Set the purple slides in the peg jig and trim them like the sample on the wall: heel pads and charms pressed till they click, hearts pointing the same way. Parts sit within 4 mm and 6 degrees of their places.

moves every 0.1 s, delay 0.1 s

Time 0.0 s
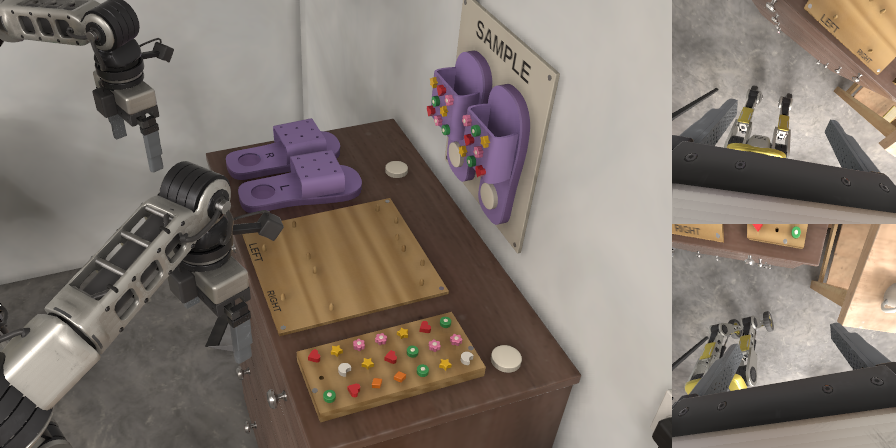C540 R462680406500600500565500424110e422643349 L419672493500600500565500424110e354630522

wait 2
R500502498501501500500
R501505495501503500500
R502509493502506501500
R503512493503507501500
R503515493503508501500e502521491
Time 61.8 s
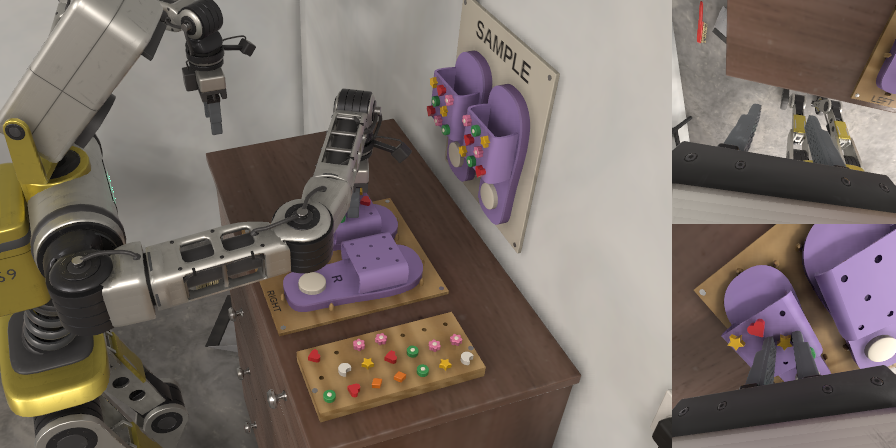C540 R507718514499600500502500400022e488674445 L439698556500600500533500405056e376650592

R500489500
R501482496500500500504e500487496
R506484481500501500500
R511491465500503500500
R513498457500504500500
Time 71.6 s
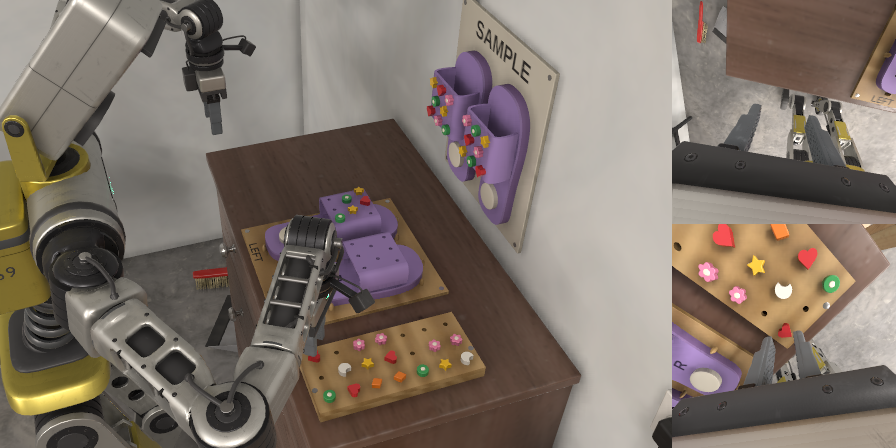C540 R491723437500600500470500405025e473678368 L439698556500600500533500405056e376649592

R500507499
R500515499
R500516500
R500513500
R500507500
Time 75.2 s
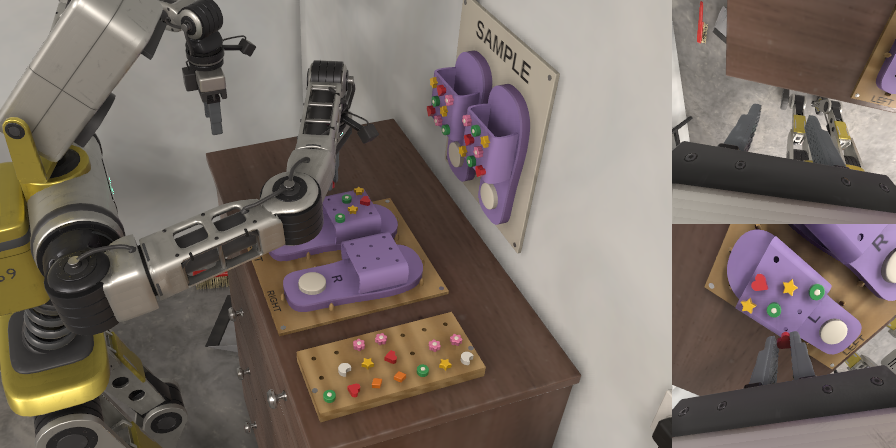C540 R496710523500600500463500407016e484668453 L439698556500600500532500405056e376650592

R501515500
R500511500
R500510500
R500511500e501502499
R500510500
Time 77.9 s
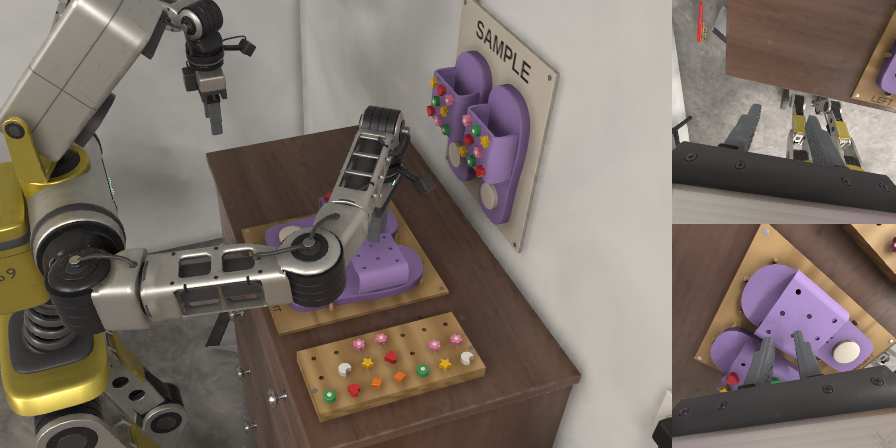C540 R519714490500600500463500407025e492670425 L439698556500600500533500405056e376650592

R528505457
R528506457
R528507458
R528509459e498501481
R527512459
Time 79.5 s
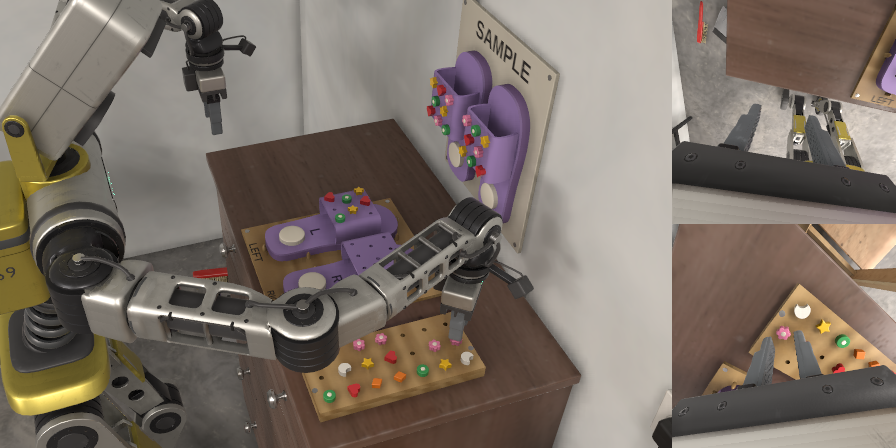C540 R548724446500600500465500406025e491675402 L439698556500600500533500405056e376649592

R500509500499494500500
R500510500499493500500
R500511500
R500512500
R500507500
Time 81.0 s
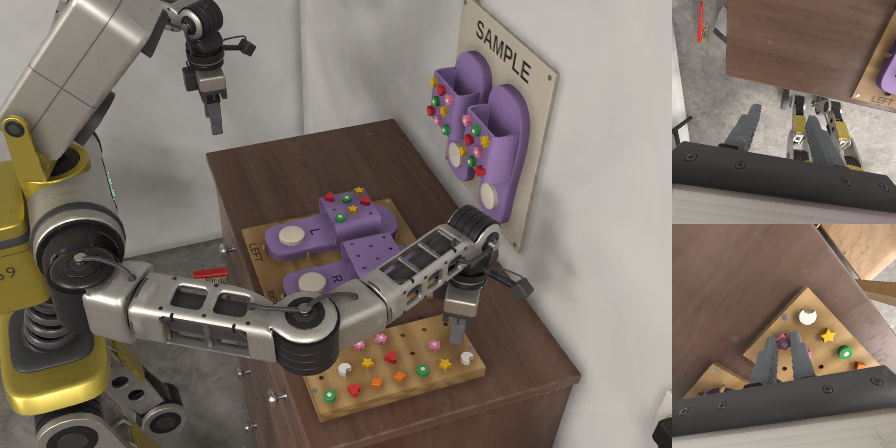C540 R548726446500600499474500403017e491677403 L439698556500600500532500405056e376649592

R486477529500505500500
R482484538500507501500
R480488542500508501500
R479491543500508500500
R479491544501508500500
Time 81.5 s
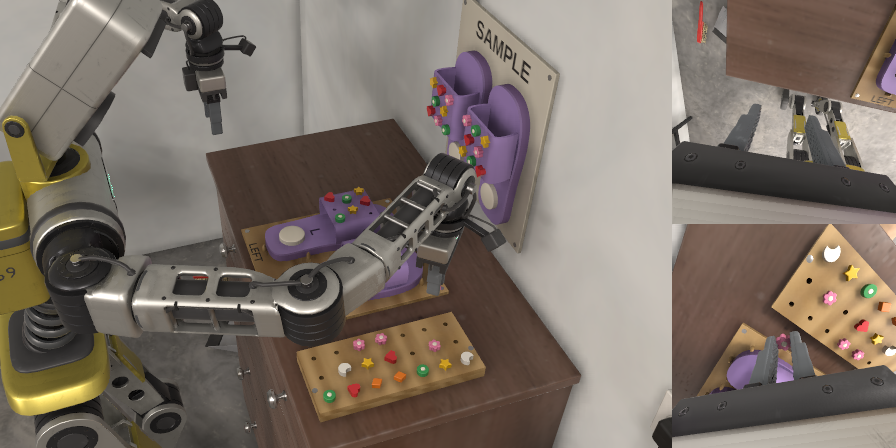C540 R539716465500600499463499407017e492672410 L439698556500600500533500405056e376649592

R479492544501508500500e501493525
R479494543500508500500
R479496543500509500500
R479497544500509500500
R479496544500508500500
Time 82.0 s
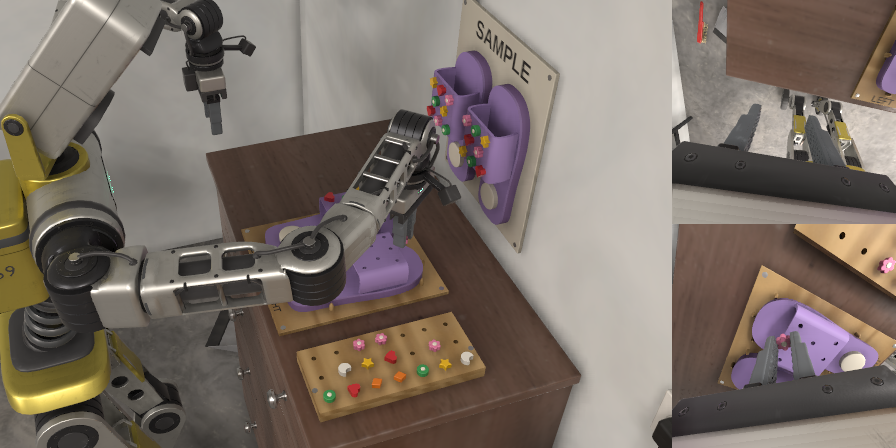C540 R527712489499600500448499415017e492669425 L439699556500600500532500405056e376649592

R480496543500508500500
R481497540501508500500
R483497534501506499500e491493526
R488498525500504499500e492495522
R493498514500503500500e495498514
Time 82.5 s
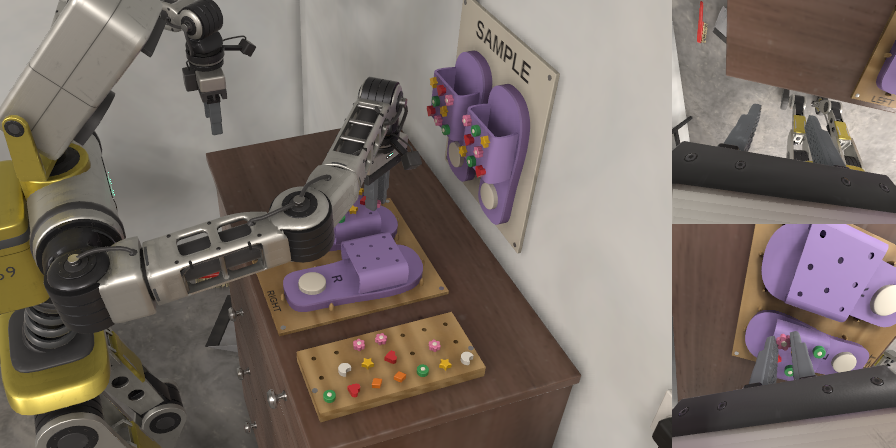C540 R516710510500600500437500423017e488667444 L439699556500600500533500405056e376649592

R497500505
hold
hold
hold
R501507500
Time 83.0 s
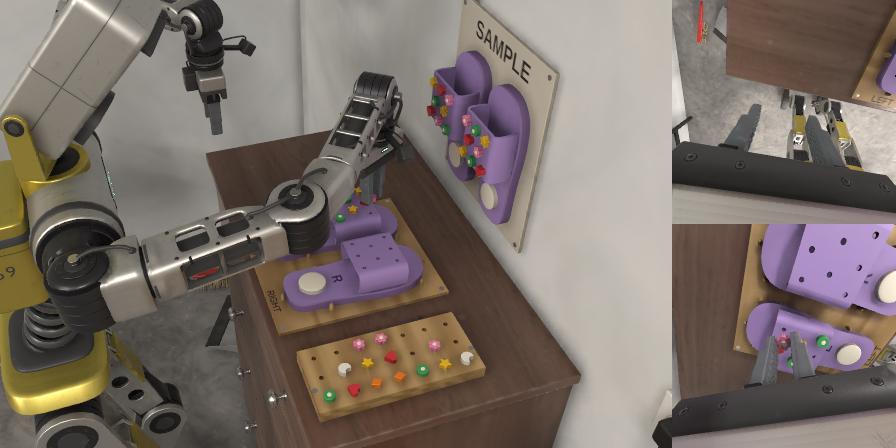C540 R515710513500600500435500424017e487667448 L439698556500600500532500405056e376649592

R501514500
R500515500
R500512500
R500510500
R500510500
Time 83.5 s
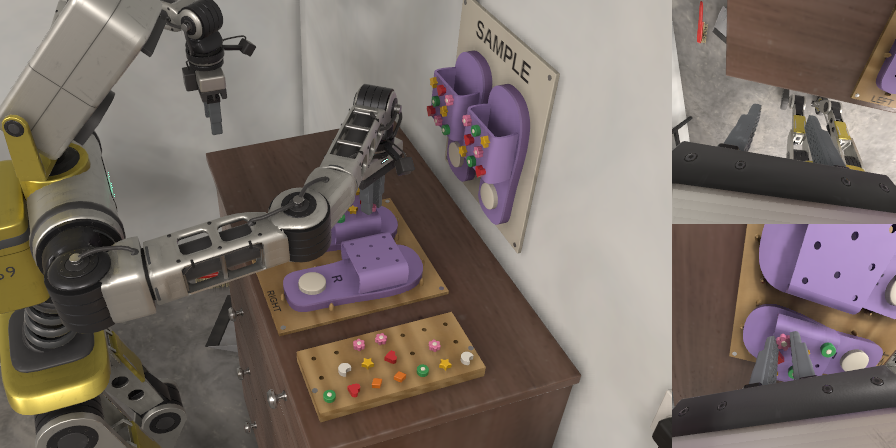C540 R515717513500600500435499424017e487670447 L439698556500600500532500405056e376649592

R500510500
R500510500
R500511500
hold
hold
R501505501
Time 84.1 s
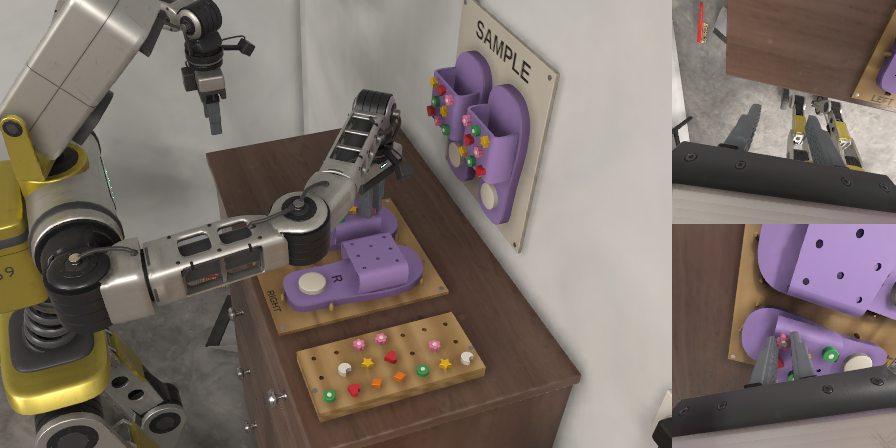C540 R515718513500600500435500424017e488672447 L438698556500600500532500405056e376649592

R500501501500500501510
R500500501500500500504
R500498500
R500489499
R500481495500499500504
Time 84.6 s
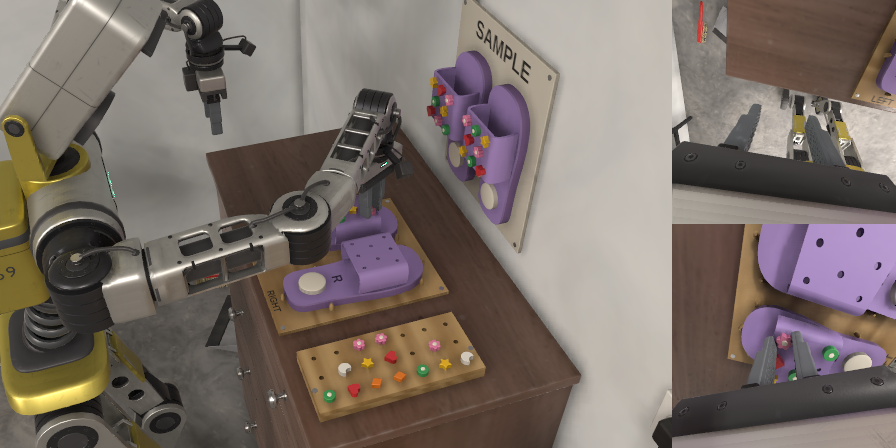C540 R515718513500600500435499424021e487672447 L439698556500600500533500405056e376649592

R498484479500497500500
R496492461500496500500e513497457
R496499451500495501500e512501448
R495503449500495501500e508506447
R494506449500495500500e503505446
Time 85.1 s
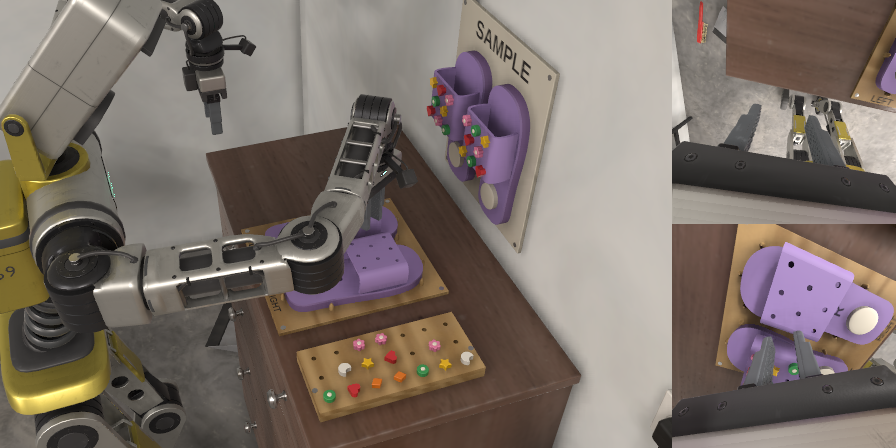C540 R514712495500600500441500420025e492669431 L439698556500600500532500405056e376649592

R495506449500495500500e499506448
R495505449500495501500e495505450
R494506449499494501500
R495509449499494501500
R495512451500495501500
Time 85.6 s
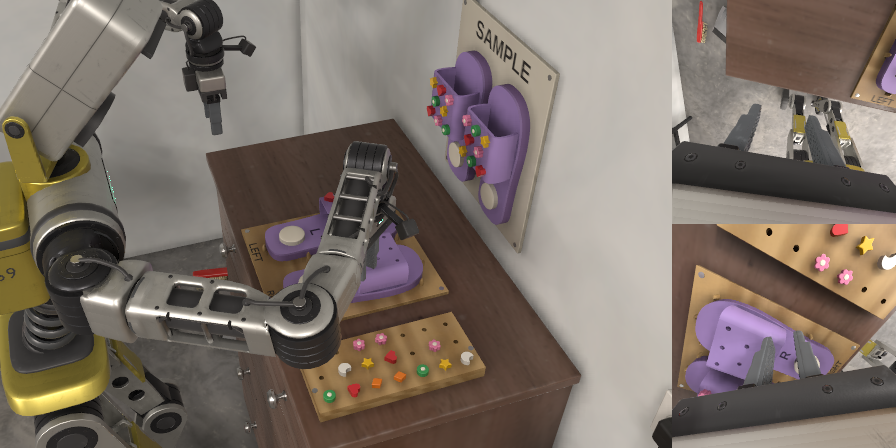C540 R511715467501600500449500414025e491672402 L439698556500600500532500405056e376650592

R495516453500495501500
R496516457499495500500
R497513467499497500500
R498508478500498500500
R499504489
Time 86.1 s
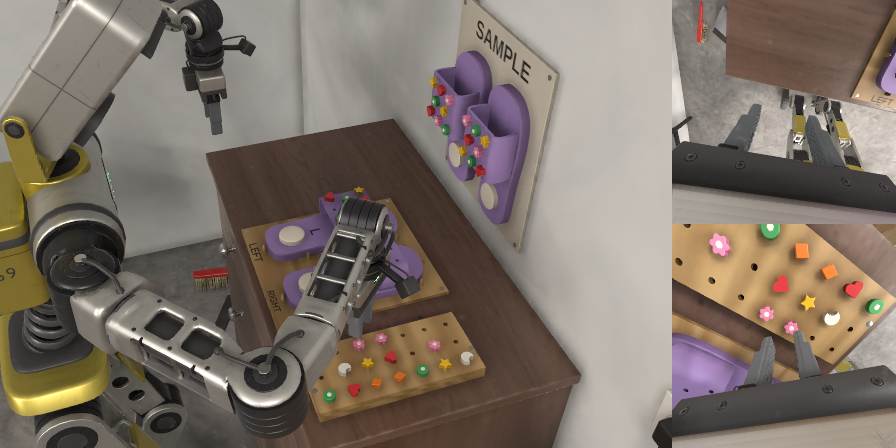C540 R509723445500600500456500410025e482677380 L439698556500600500533500405056e376650592

hold
hold
hold
R500507500
R500514500
R500516500500500501500
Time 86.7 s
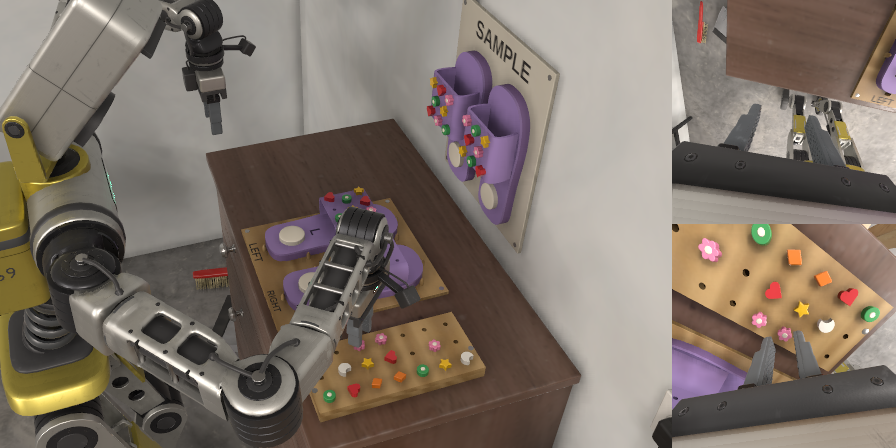C540 R509726443500600500457500410025e480678377 L439698556500600500532500405056e376650592

R500513500
R499508500
hold
R500500500
R500500500500500500475
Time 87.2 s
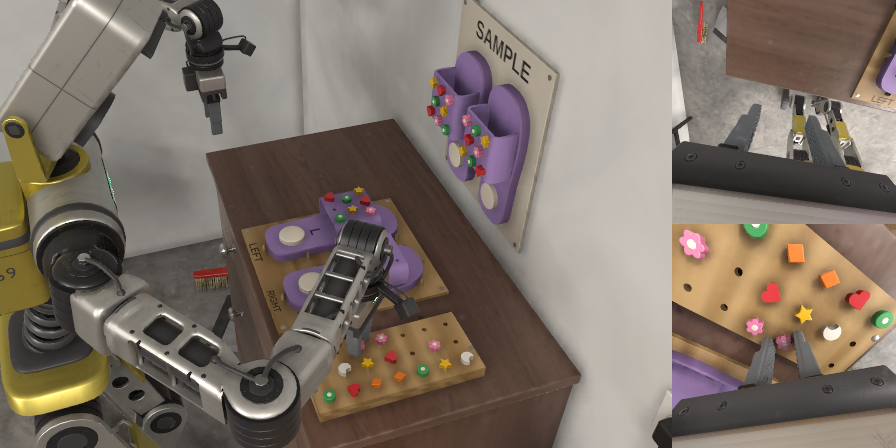C540 R509730443500600500457500410025e480680377 L439698556500600500532500405056e376650592

hold
hold
hold
R500498500
R500488500
R500477503500501500500
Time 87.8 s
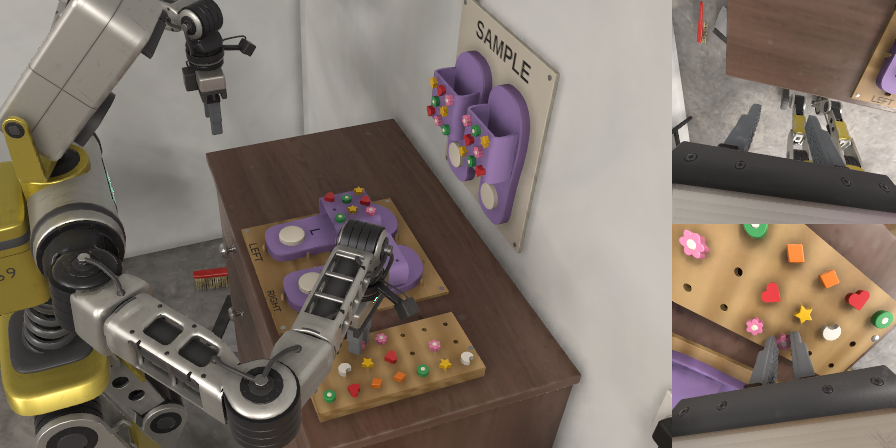C540 R509730443500600500457500410017e480679377 L439698556500600500532500405056e376650592

R498474517499502500500e510489514
R496475534499503500500e518489528
R494481545500504500500e519491536
R493487551500505500500e519493542
R493490553500506500500e517493546
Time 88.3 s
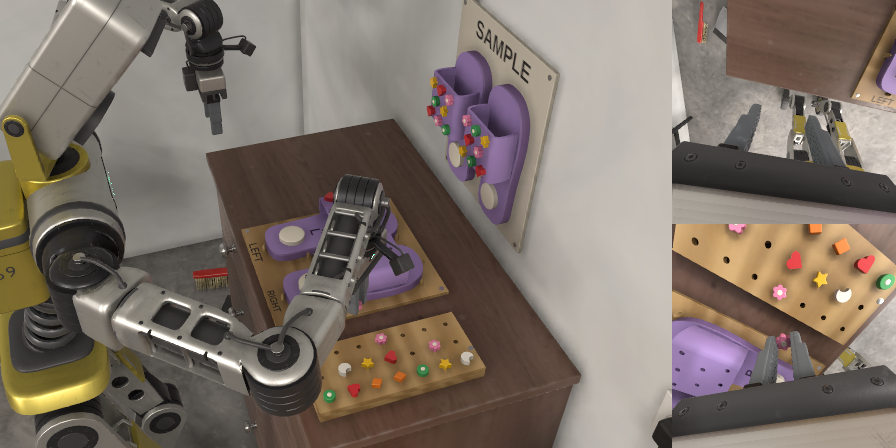C540 R507718456499600500453499412017e486674388 L439699556500600500533500405056e376649592

R493491553500505500500
R492492553501505499500
R492494553501506499500
R493495553501505500500
R493495553501505500500
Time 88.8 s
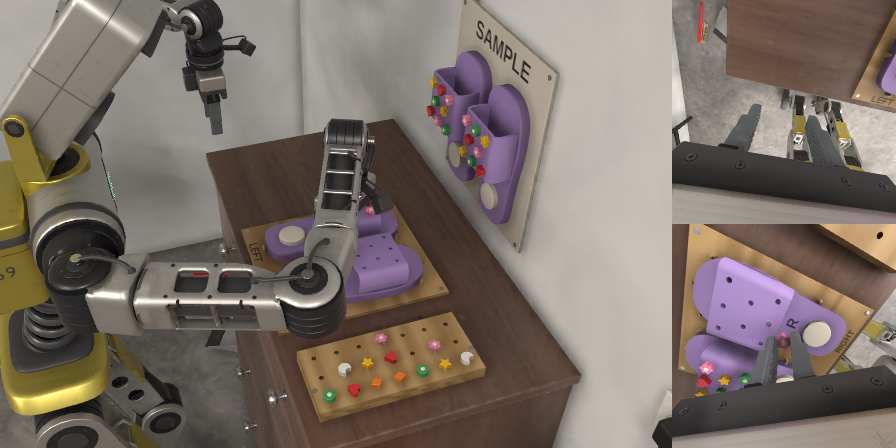C540 R502713485500600499443499418017e493671416 L439698556500600500532500405056e376649592

R493495552500505499500
R494496548500505499500e491492548
R495497538501504499500e491493537
R497498526e492495523
R499499512501501500500
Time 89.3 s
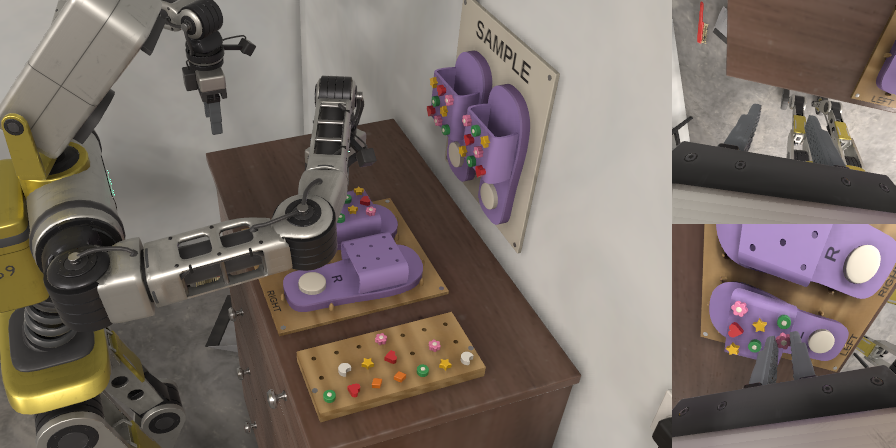C540 R498710512500600499436499423017e489668442 L439698556500600500532500405056e376649592

R500499503
hold
hold
R500508500
R500514500
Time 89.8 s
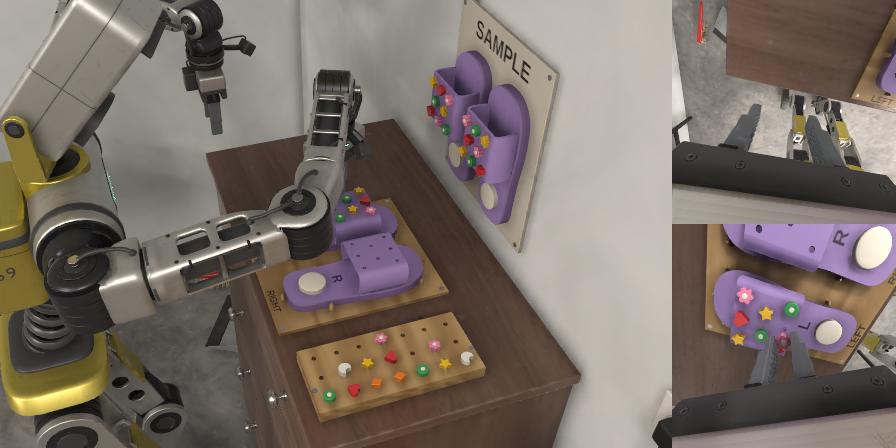C540 R498710515500600500435500424017e488667445 L439698556500600500533500405056e376650592

R500515499
R500512499
R500511500
R500510500
R500510500
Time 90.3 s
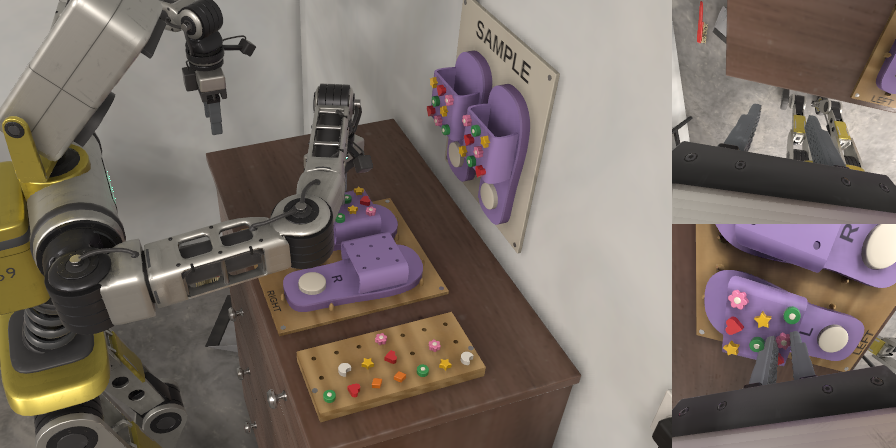C540 R498717515500600500435500424017e488671444 L439698556500600500532500405056e376650592

R500512500
R500512500
R500512500
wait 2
R500507500
R500503500499500501510
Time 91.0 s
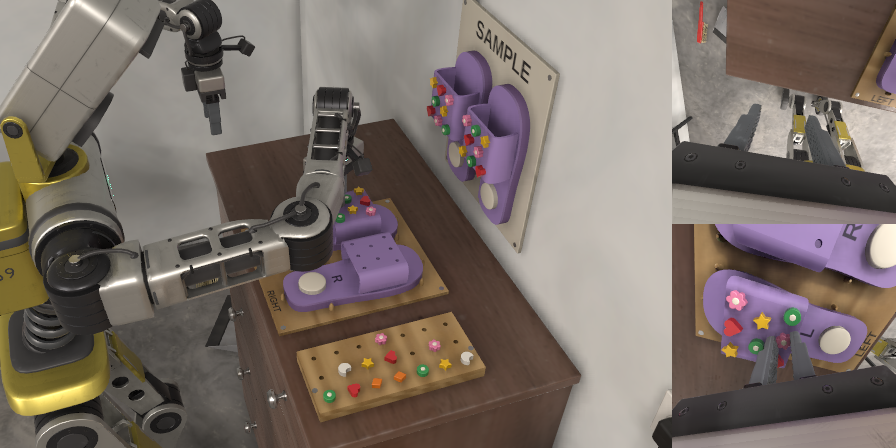C540 R498718515500600501435501424017e488672444 L438698556500600500532500405056e376650592

R500502500499500500504
R500499500
R500488499
R502479494500500500504
R506483478500501500500
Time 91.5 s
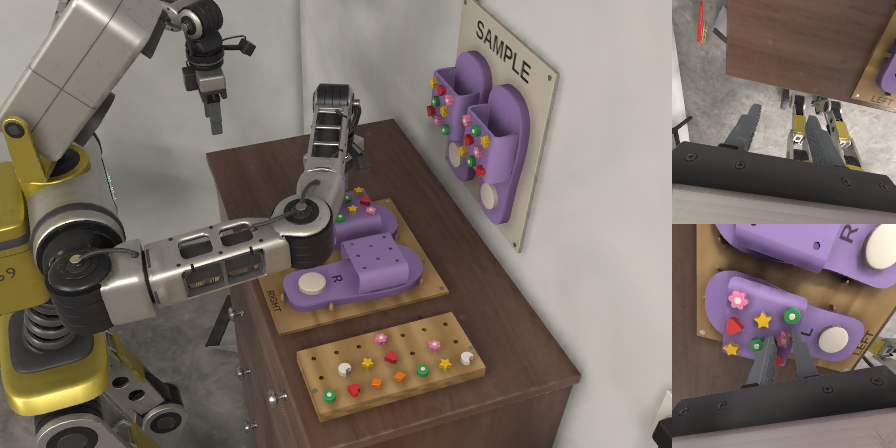C540 R498715515500600500435500424021e488671444 L439698556500600500533500405056e376650592

R510493462500502501500
R513500452500502501500e510502455
R514504450500502500500e507502452
R514505450500502500500e503502453
R514505450500502500500
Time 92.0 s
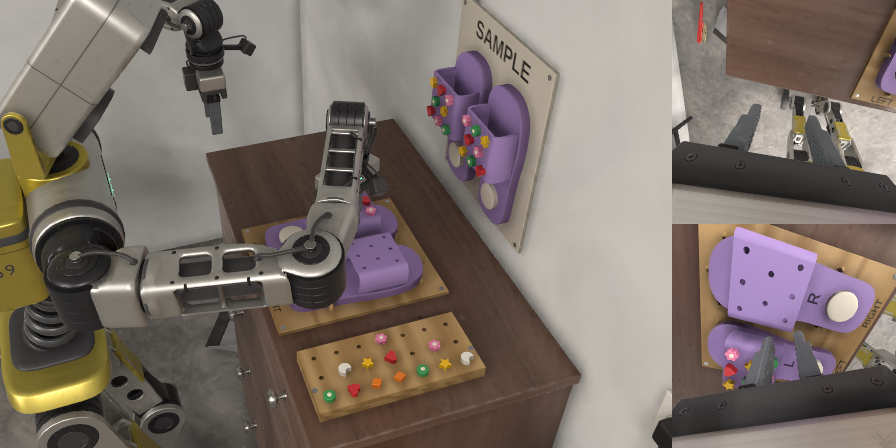C540 R505713492500600500433500426025e493670425 L439699556500600500532500405056e376649592

R514504450500502500500
R513505450499503501500
R513508450499503501500
R514511451500502500500
R513514454500502500500
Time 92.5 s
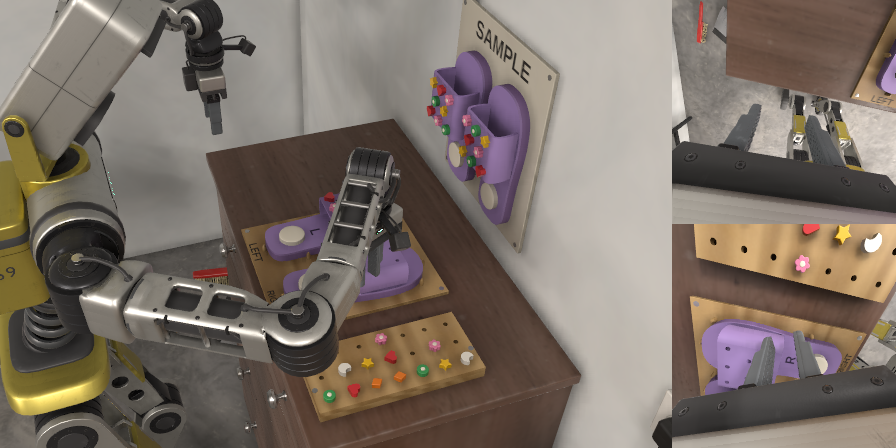C540 R513716464500600500429500429025e490673399 L439698556500600500532500405056e376649592

R511517458499502500500
R509514468e489501476
R506510479500501500500e492500485
R503505489
hold
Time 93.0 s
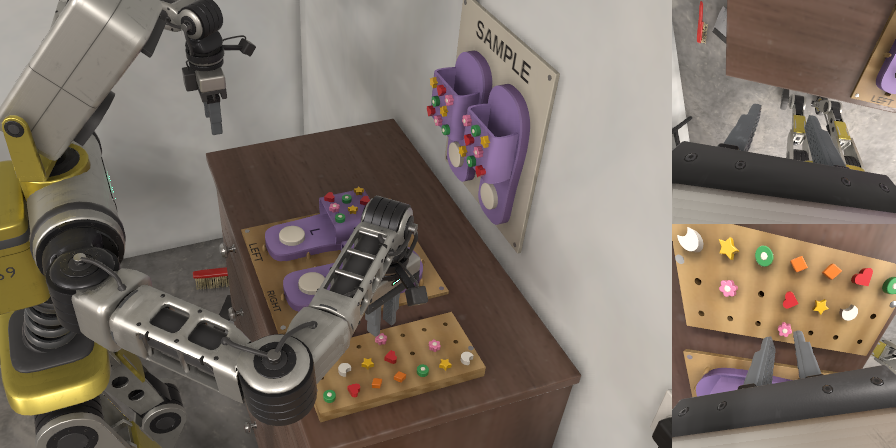C540 R518723446500600500427500431025e484676384 L439699556500600500533500405056e376649592

hold
hold
R500507501500499500500
R501514500
R501516500500499500500
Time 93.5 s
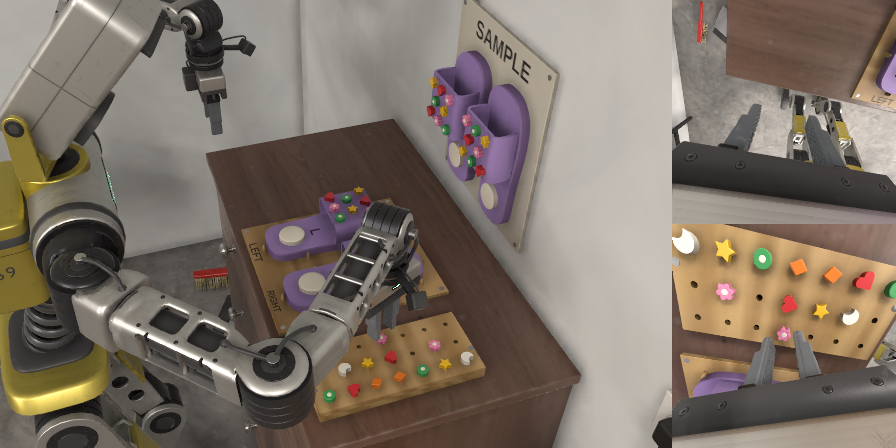C540 R518726446500600500428500431025e484677383 L439698556500600500533500405056e376649592

R500513500
R499507500
hold
hold
R500500500499500500475
hold
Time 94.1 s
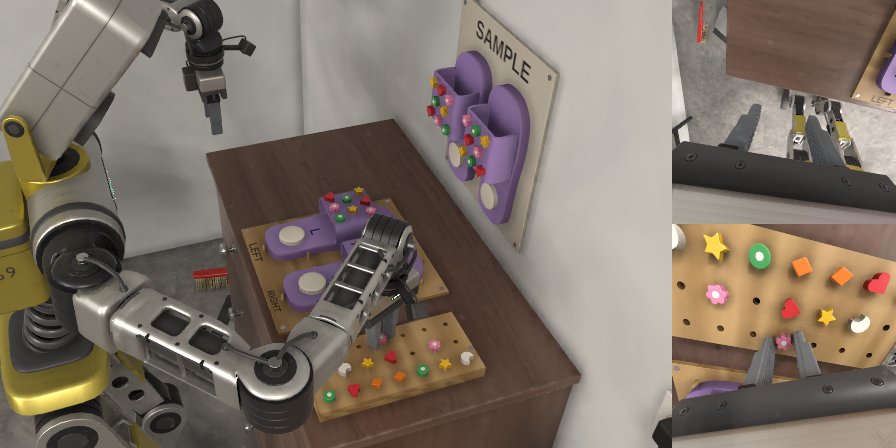C540 R518730446500600500428500430025e483679383 L439698556500600500532500405056e376649592

R500500500500500500500
hold
R500498500
R500489500
R500478503
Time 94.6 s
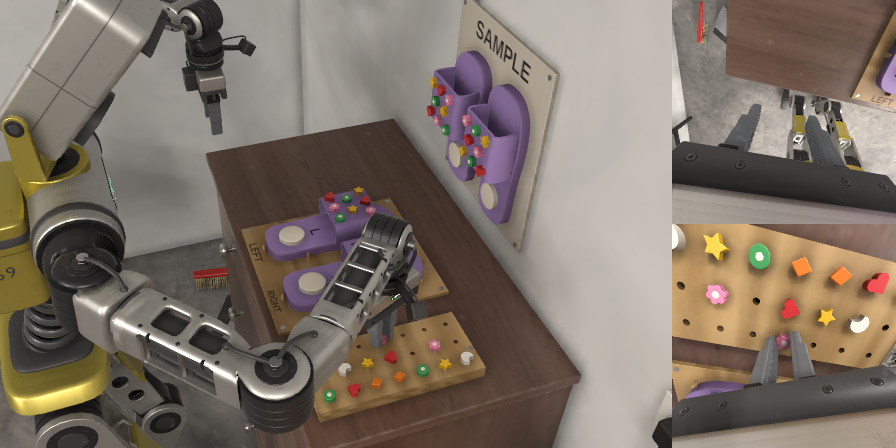C540 R518730446500600500428500430017e483679383 L439698556500600500532500405056e376649592

R500472517500499500500
R501472533500497500500
R500477545500496500500
R500483550500497500500e515490543
R500486550500497500500e512487545
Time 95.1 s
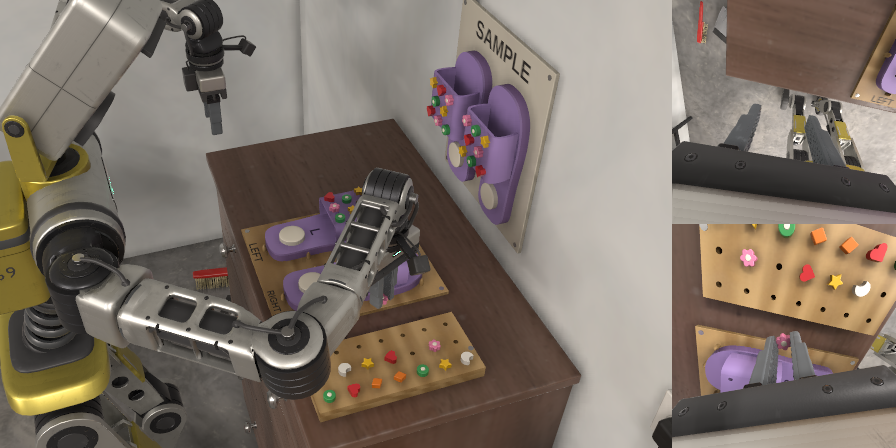C540 R518716459500600500431500428017e489674394 L439698556500600500533500405056e376649592

R500487547500497500500
R500490537500497500500
R500493525
R500497512501499499500
hold
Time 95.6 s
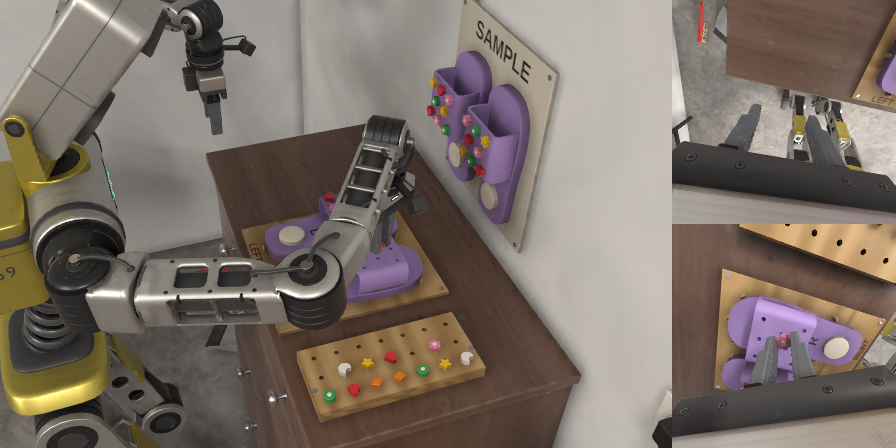C540 R518710481499600499434499425017e493669416 L439699556500600500532500405056e376649592

R500500500
hold
R500501500
R499507501
R499514501
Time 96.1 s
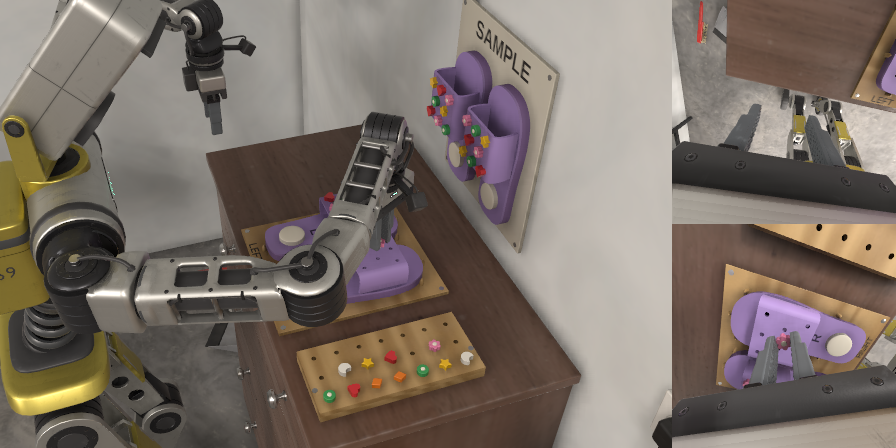C540 R518711482500600500435500424017e493669416 L439698556500600500532500405056e376649592

R500515500
R500512500
R500510500
R500510500
R500511500
